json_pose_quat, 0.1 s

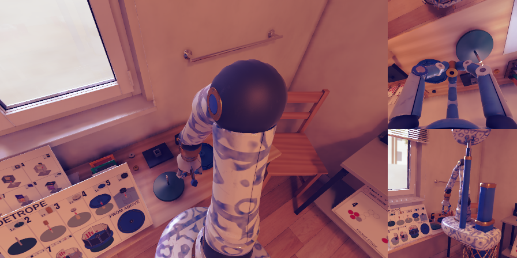R 361 -57 891, 15 -2 -99, 72 68 9, 15, tips 0 -16 146, 14 8 146, -13 8 145. Base. Head -29 46. Camera 10 112 1549, 61 -34 -72, -49 -87 0
{"arm": {"position": [0.361, -0.057, 0.891], "rotation": [0.072, 0.397, 0.915, 0.020], "gripper": 0.015, "thumb": [0.000, -0.016, 0.146], "index": [0.014, 0.008, 0.146], "middle": [-0.013, 0.008, 0.145]}, "base": [0.000, 0.000, 0.000], "head": [-0.509, 0.803]}

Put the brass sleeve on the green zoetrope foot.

{"arm": {"position": [0.386, -0.015, 0.890], "rotation": [0.076, 0.265, 0.961, 0.024], "gripper": 0.000, "thumb": [0.000, -0.001, 0.139], "index": [-0.003, -0.003, 0.135], "middle": [0.004, -0.002, 0.135]}}
